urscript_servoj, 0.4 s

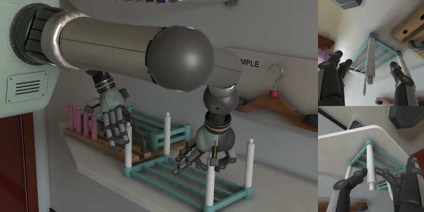R joints 67 96 -80 127 -51 2 -14, 417 -363 138, 32 34 -89, -70 71 2, 14, tips 0 -16 144, 23 89 140, 0 15 145, -23 82 144. L joints 100 25 -113 127 -47 -20 35, 420 -29 137, 22 -40 -89, 87 50 -1, 95, tips 0 58 150, 23 -74 146, 0 -55 152, -23 -74 146. Torso joints 806. Base. Camera -411 -1058 593, 66 71 -27, 74 -68 2
servoj([1.1650, 1.6763, -1.4025, 2.2227, -0.8946, 0.0311, -0.2522]) # right
rq_move(228) # right
set_thumb([0.000, -0.016, 0.144]) # right
set_index([0.023, 0.089, 0.140]) # right
set_middle([0.000, 0.015, 0.145]) # right
set_ring([-0.023, 0.082, 0.144]) # right
servoj([1.7531, 0.4386, -1.9750, 2.2233, -0.8227, -0.3507, 0.6134]) # left
rq_move(62) # left
set_thumb([0.000, 0.058, 0.150]) # left
set_index([0.023, -0.074, 0.146]) # left
set_middle([0.000, -0.055, 0.152]) # left
set_ring([-0.023, -0.074, 0.146]) # left
set_torso([0.806])
set_base([0.000, 0.000, 0.0000])

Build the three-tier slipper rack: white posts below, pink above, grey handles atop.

servoj([1.1641, 1.6760, -1.4038, 2.2227, -0.8934, 0.0298, -0.2526]) # right
rq_move(255) # right
set_thumb([0.000, 0.005, 0.134]) # right
set_middle([0.000, -0.018, 0.127]) # right
servoj([1.7609, 0.4437, -1.9712, 2.2317, -0.8280, -0.3460, 0.6196]) # left
rq_move(0) # left
set_thumb([0.000, 0.075, 0.146]) # left
set_middle([0.000, -0.074, 0.147]) # left
set_base([0.000, 0.000, 0.0002])
